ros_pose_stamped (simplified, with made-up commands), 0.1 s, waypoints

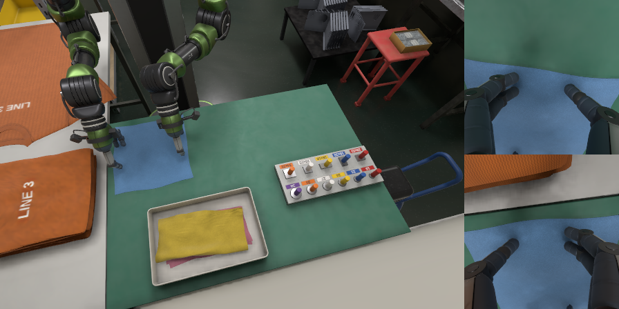R 428 -183 26, 0 0 -100, -100 4 0, 65, tips 0 -42 146, 12 41 147, -12 40 147. L 427 19 25, 0 0 -100, 100 3 0, 66, tips 0 42 146, 12 -40 146, -12 -41 147. Base. Camera 861 95 707, -45 11 -89, 24 97 0
right_pose: {position: {x: 0.4282, y: -0.1835, z: 0.0255}, orientation: {x: 0.694, y: -0.720, z: -0.002, w: 0.001}}
right_gripper: {position: 0.0654}
right_thumb: {thumb_x: 0.0000, thumb_y: -0.0421, thumb_z: 0.1459}
right_index: {index_x: 0.0115, index_y: 0.0405, index_z: 0.1469}
right_middle: {middle_x: -0.0115, middle_y: 0.0404, middle_z: 0.1466}
left_pose: {position: {x: 0.4269, y: 0.0190, z: 0.0245}, orientation: {x: -0.698, y: -0.716, z: 0.001, w: 0.000}}
left_gripper: {position: 0.0655}
left_thumb: {thumb_x: 0.0000, thumb_y: 0.0422, thumb_z: 0.1458}
left_index: {index_x: 0.0115, index_y: -0.0403, index_z: 0.1464}
left_middle: {middle_x: -0.0115, middle_y: -0.0405, middle_z: 0.1468}
base: {forward: 0.0000, left: 0.0000, turn_left: 0.000}

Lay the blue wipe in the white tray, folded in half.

right_pose: {position: {x: 0.4282, y: -0.1835, z: 0.0248}, orientation: {x: 0.694, y: -0.720, z: -0.002, w: 0.001}}
right_gripper: {position: 0.0658}
right_thumb: {thumb_x: 0.0000, thumb_y: -0.0424, thumb_z: 0.1459}
right_index: {index_x: 0.0115, index_y: 0.0409, index_z: 0.1469}
right_middle: {middle_x: -0.0115, middle_y: 0.0408, middle_z: 0.1466}
left_pose: {position: {x: 0.4268, y: 0.0189, z: 0.0239}, orientation: {x: -0.698, y: -0.716, z: 0.001, w: 0.000}}
left_gripper: {position: 0.0658}
left_thumb: {thumb_x: 0.0000, thumb_y: 0.0425, thumb_z: 0.1458}
left_index: {index_x: 0.0115, index_y: -0.0407, index_z: 0.1465}
left_middle: {middle_x: -0.0115, middle_y: -0.0404, middle_z: 0.1467}
base: {forward: 0.0000, left: -0.0008, turn_left: 0.000}
